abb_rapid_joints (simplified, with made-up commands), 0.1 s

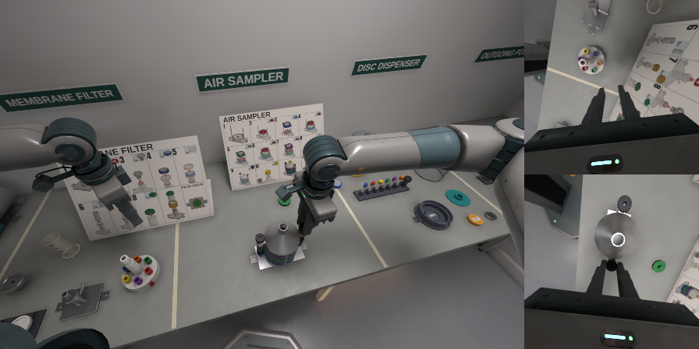R joints 86 28 -96 127 -97 86 167, 442 -77 149, 0 0 -100, 92 39 0, 25. L joints 114 77 -122 134 87 -80 -164, 405 399 178, 0 0 -100, 64 77 0, 31. Torso joints 751. Base. Camera 134 11 677, 68 7 -73, 11 -99 0
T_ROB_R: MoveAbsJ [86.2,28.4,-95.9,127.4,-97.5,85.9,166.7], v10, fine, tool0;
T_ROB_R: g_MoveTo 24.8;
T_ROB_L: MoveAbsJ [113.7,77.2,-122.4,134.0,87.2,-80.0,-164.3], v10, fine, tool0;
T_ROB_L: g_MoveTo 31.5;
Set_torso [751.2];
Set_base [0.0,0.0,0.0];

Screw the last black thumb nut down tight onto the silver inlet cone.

T_ROB_R: MoveAbsJ [86.2,28.5,-95.9,127.4,-97.4,86.0,166.5], v20, fine, tool0;
T_ROB_R: g_MoveTo 39.8;
Set_base [0.0,-0.1,0.0];
